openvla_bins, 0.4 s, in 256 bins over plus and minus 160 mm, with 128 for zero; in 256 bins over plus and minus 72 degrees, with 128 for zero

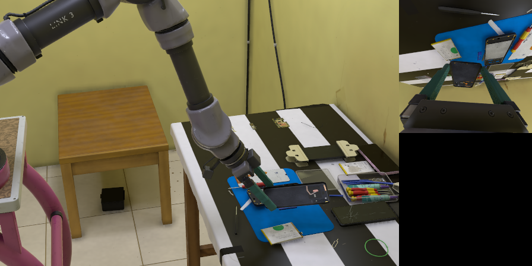R 176 153 1451, 61 66 44, 2 -56 83, 78. Camera 917, -2 -88 -48

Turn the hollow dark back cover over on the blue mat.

143 101 114 176 171 136 236
